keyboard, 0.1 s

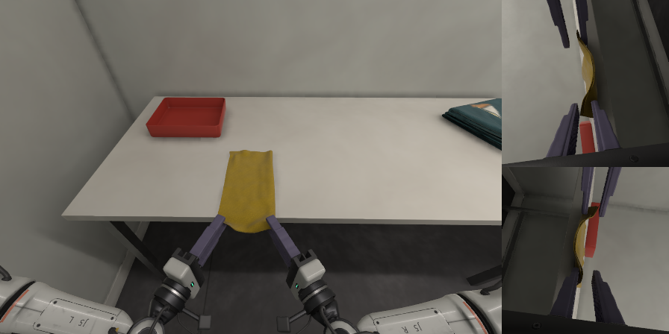R 55 481 264, -42 5 90, 0 -100 5, 23. L -83 483 267, 42 5 91, 0 100 -6, 23. Base. Head 0 45. Camera 1305, 0 71 71, 100 0 0

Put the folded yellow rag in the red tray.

R> f4 w1 x13 L> f4 x10
